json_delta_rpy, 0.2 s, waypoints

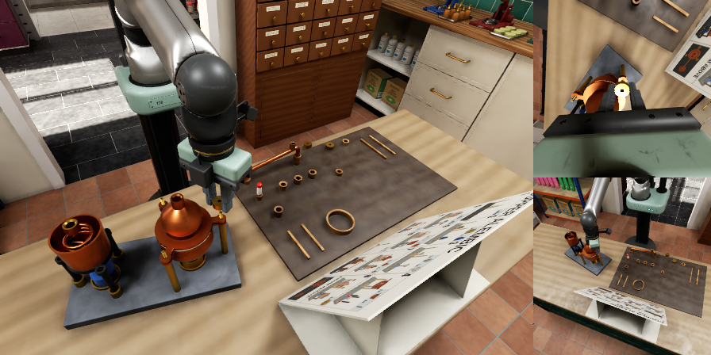R 709 -59 184, 0 -1 -100, 87 50 0, 24. Base. Camera 1053 -181 588, -61 39 -69, 51 86 4

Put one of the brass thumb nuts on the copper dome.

{"arm": {"position": {"x": 0.8, "y": -1.2, "z": -5.0}, "rotation": {"roll": 0.0, "pitch": 0.1, "yaw": 0.1}, "grip": 0.00}}
